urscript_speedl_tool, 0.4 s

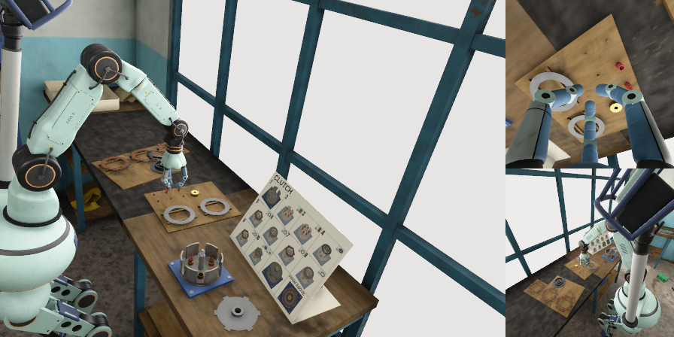R -200 831 1311, -1 100 -1, 48 1 88, 22, tips 0 -19 147, 17 10 147, -17 10 146. Base. Camera 922, 7 48 88, 99 -15 0

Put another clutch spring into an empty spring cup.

speedl(in_tool([0.120, 0.089, 0.048, 0.00, 0.00, -0.13]), a=5)
rq_move(215)
set_thumb([0.000, 0.000, 0.000])
set_index([0.000, 0.000, 0.000])
set_middle([0.000, 0.000, 0.000])
set_base([0.000, 0.000, 0.000])
